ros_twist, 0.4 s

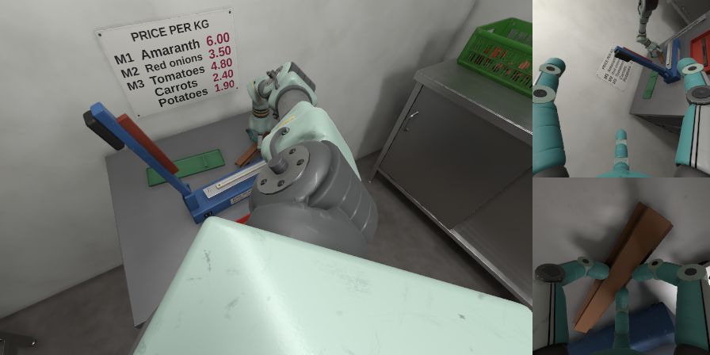R 281 -759 17, 0 0 -100, -95 30 0, 30, tips 0 -25 133, 19 12 131, -18 12 131. L 459 45 444, -9 -99 -7, -91 11 -41, 142, tips 0 82 147, 71 -41 147, -71 -41 147. Base. Head -73 51. Camera 49 -75 693, 19 -60 -78, -95 -30 0

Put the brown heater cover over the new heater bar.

right_twist: {linear: {x: -0.020, y: 0.086, z: 0.128}, angular: {x: 0.00, y: -0.01, z: -0.20}}
right_gripper: {position: 0.015}
right_thumb: {thumb_x: 0.000, thumb_y: 0.000, thumb_z: 0.000}
right_index: {index_x: 0.000, index_y: 0.000, index_z: 0.000}
right_middle: {middle_x: -0.003, middle_y: -0.001, middle_z: 0.001}
left_twist: {linear: {x: 0.000, y: 0.000, z: 0.000}, angular: {x: 0.00, y: 0.00, z: 0.00}}
left_gripper: {position: 0.142}
left_thumb: {thumb_x: 0.000, thumb_y: 0.000, thumb_z: 0.000}
left_index: {index_x: 0.000, index_y: 0.000, index_z: 0.000}
left_middle: {middle_x: 0.000, middle_y: 0.000, middle_z: 0.000}
cmd_vel: {linear: {x: 0.000, y: 0.000}, angular: {z: 0.000}}
head: {pan: 0.00, tilt: 0.00}
